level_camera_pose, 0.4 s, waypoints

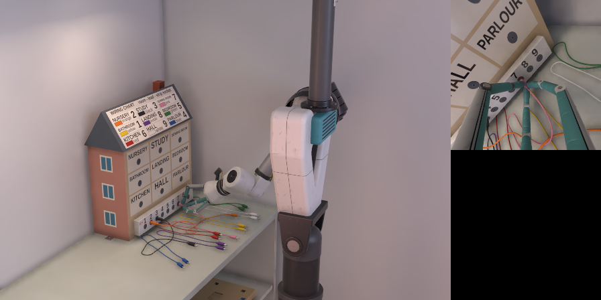R -154 975 2187, -68 54 50, 58 81 -8, 4, tips 0 -10 198, 6 5 199, -5 5 199. Base. Camera 1011, 0 33 94, 100 1 0
R462744797432554550558581492004t500500500i500500500m500500500 B500500500

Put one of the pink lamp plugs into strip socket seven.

R459743798432553550558581492010t500513496i480487490m519487491
